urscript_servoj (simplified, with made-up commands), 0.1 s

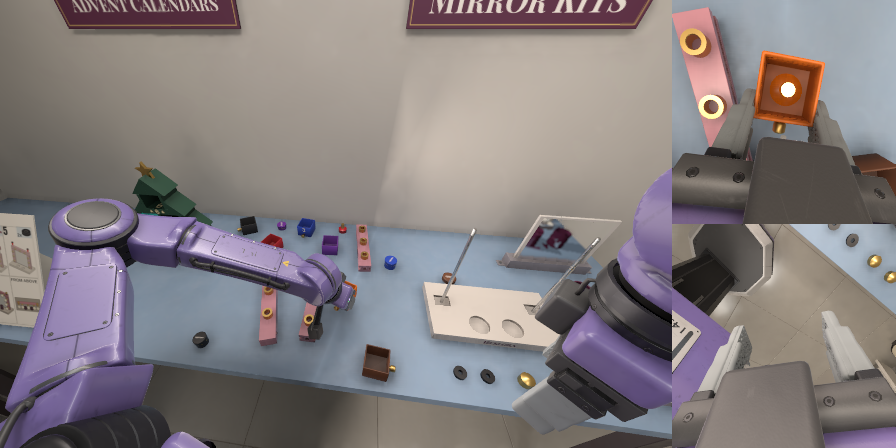R joints 155 48 70 124 -1 -115 48, 300 -135 1184, 0 0 -100, 87 -50 0, 72. L joints 116 53 55 130 -96 -71 97, 479 165 927, 47 -5 -88, -11 -99 0, 53. Torso joints 741. Base. Camera 130 33 1469, 72 30 -62, 38 -93 0
right: servoj([2.7098, 0.8347, 1.2249, 2.1645, -0.0095, -2.0021, 0.8341])
right: rq_move(61)
left: servoj([2.0242, 0.9239, 0.9552, 2.2603, -1.6830, -1.2410, 1.6990])
left: rq_move(112)
set_torso([0.741])
set_base([0.000, 0.000, 0.0000])

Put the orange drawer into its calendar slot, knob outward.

right: servoj([2.7113, 0.8333, 1.2252, 2.1627, -0.0075, -2.0040, 0.8348])
left: servoj([2.0836, 0.9905, 0.9533, 2.2795, -1.6165, -1.2570, 1.6175])
left: rq_move(120)
